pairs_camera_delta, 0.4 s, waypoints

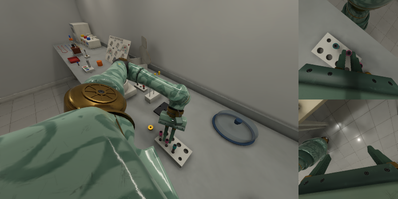R 389 685 -248, 0 73 68, 42 62 -66, 110. L 83 182 457, -19 95 25, -93 -25 26, 15. Base. Head 65 43. Camera 528, 0 -73 -68

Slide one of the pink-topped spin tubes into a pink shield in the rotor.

R: position x=+0 y=-1 z=+0 rotation rx=+0.0 ry=+0.1 rz=-0.1 | L: position x=+0 y=-30 z=-17 rotation rx=-0.1 ry=+0.1 rz=-0.4 grip=-5 | base forward=+0 left=+0 turn_left=+0.0
